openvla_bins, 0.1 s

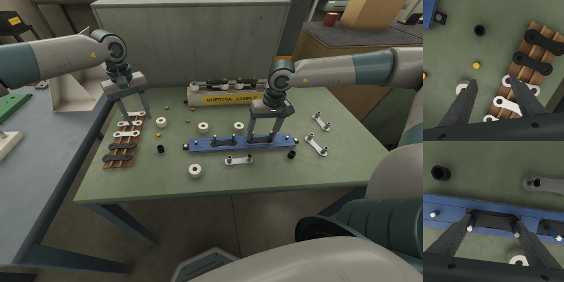R 202 -19 666, 0 66 75, -100 5 -5, 87. L -281 -87 639, 0 66 75, -81 44 -39, 63. Camera 533, 0 -66 -75

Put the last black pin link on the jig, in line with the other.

128 130 129 128 128 128 151 128 128 128 128 128 128 125
